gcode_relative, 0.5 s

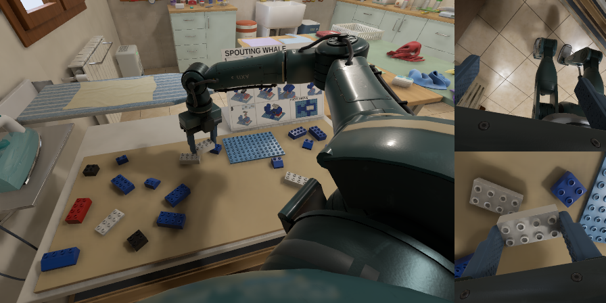R 477 -345 901, 1 0 -100, -15 -99 0, 62. L 301 282 1125, 0 0 -100, 0 -100 0, 110. Base. Head -45 43. Camera 88 -59 1311, 52 -52 -68, -71 -71 0

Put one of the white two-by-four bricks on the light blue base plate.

T1 G91 G1 X-61.0 Y-99.7 Z-1.8 A0.5 B-0.3 C-13.5 S51.0
